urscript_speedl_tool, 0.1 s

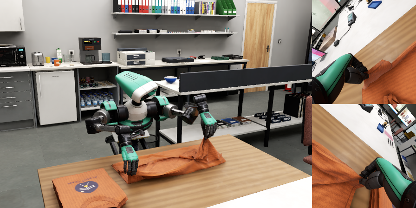R -109 737 1387, 1 100 0, 43 0 -90, 1, tips 14 35 125, 22 50 125, 4 52 127, -12 48 121, -28 49 109. L 294 627 1613, 1 100 1, -42 -1 91, 0, tips 16 -39 125, 21 -51 126, 6 -48 126, -13 -47 122, -28 -49 109. Base. Camera 819, 0 26 97, 100 -1 0

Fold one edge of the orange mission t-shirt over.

speedl(in_tool([0.000, 0.000, 0.000, 0.00, 0.00, 0.00]), a=5) # right
rq_move(255) # right
set_thumb([0.000, 0.000, 0.000]) # right
set_index([0.000, 0.000, 0.000]) # right
set_middle([0.000, 0.000, 0.000]) # right
set_ring([0.000, 0.000, 0.000]) # right
set_little([0.000, 0.000, 0.000]) # right
speedl(in_tool([0.000, 0.000, 0.000, 0.00, 0.00, 0.00]), a=5) # left
rq_move(254) # left
set_thumb([0.000, 0.000, 0.000]) # left
set_index([0.000, 0.000, 0.000]) # left
set_middle([0.000, 0.000, 0.000]) # left
set_ring([0.000, 0.000, 0.000]) # left
set_little([0.000, 0.000, 0.000]) # left
set_base([0.000, 0.000, 0.00])
